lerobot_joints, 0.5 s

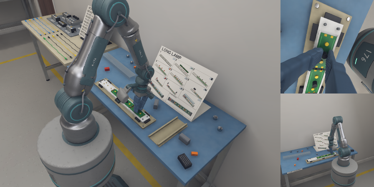R joints 4 26 133 0 34 -91, 364 -27 44, -22 1 -98, -97 6 22, 12. Torso joints 200. Base. Camera -191 -643 853, 53 56 -64, 73 -68 1
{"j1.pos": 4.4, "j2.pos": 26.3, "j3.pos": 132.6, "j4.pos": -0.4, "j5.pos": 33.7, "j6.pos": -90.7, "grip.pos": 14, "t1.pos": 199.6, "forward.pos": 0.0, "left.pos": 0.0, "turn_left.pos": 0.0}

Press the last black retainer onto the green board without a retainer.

{"j1.pos": 4.4, "j2.pos": 25.7, "j3.pos": 132.7, "j4.pos": -0.4, "j5.pos": 34.3, "j6.pos": -90.7, "grip.pos": 25, "t1.pos": 199.6, "forward.pos": 0.0, "left.pos": -0.1, "turn_left.pos": 0.0}
